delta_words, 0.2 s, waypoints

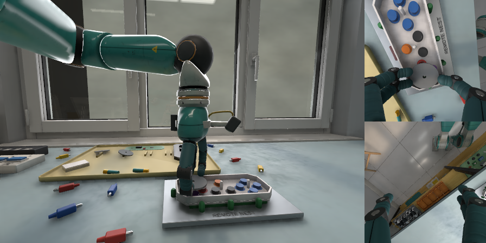R 369 -55 -30, 0 100 0, -83 0 56, 126, tips 0 -75 146, 12 74 147, -12 74 147. L 20 146 268, 0 100 -1, -27 -1 -96, 44, tips 0 31 130, 12 -30 131, -12 -30 131. Base. Head 34 6. Camera 182, 0 10 100, 100 0 0

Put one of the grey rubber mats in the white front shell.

L down 4 tipaway 0 close 15t500495499i500504499m500504499 B500500500
